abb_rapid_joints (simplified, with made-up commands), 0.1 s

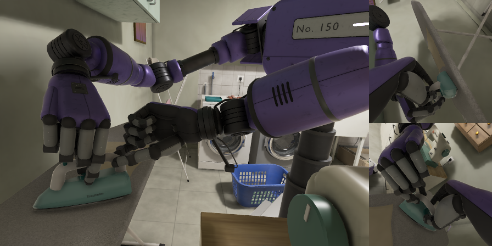R joints 63 34 -44 73 85 -78 -62, 897 -302 856, 17 0 -99, 10 99 2, 14, tips 26 55 217, 28 114 219, 10 76 122, -17 72 108, -37 69 98. L joints 93 2 -119 91 -15 -38 40, 815 -281 873, 92 -23 -33, 24 97 0, 5, tips 24 -60 217, 29 -104 219, 11 -79 110, -18 -75 98, -39 -73 89. Torso joints 415. Camera 1043 200 1132, -67 -68 -29, -72 69 4
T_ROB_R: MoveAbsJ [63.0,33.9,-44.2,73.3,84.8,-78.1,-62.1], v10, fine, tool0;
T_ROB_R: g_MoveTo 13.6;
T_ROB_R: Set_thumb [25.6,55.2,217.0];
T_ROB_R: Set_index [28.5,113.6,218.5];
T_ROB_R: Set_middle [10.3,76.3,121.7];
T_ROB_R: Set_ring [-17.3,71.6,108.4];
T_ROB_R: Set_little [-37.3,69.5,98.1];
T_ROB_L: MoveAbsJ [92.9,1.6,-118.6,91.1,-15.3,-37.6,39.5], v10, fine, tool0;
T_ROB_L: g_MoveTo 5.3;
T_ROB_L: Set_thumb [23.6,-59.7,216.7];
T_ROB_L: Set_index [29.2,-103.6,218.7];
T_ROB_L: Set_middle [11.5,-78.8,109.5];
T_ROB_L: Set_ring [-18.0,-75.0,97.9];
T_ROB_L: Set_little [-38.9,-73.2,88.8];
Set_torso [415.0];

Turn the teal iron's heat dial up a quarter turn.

T_ROB_R: MoveAbsJ [60.7,35.9,-43.8,79.1,80.5,-73.3,-51.8], v300, fine, tool0;
T_ROB_R: g_MoveTo 8.1;
T_ROB_R: Set_thumb [26.6,60.2,216.0];
T_ROB_R: Set_index [27.5,109.6,217.5];
T_ROB_R: Set_middle [11.3,76.3,122.7];
T_ROB_R: Set_ring [-17.7,72.0,108.5];
T_ROB_R: Set_little [-36.6,70.0,98.0];
T_ROB_L: MoveAbsJ [92.9,1.5,-118.6,90.9,-15.5,-37.3,39.5], v20, fine, tool0;
T_ROB_L: g_MoveTo 0.0;
T_ROB_L: Set_thumb [24.8,-86.6,207.8];
T_ROB_L: Set_index [32.0,-76.8,208.7];
T_ROB_L: Set_middle [11.0,-78.5,109.5];
T_ROB_L: Set_ring [-18.3,-75.5,97.3];
T_ROB_L: Set_little [-37.8,-72.4,89.3];
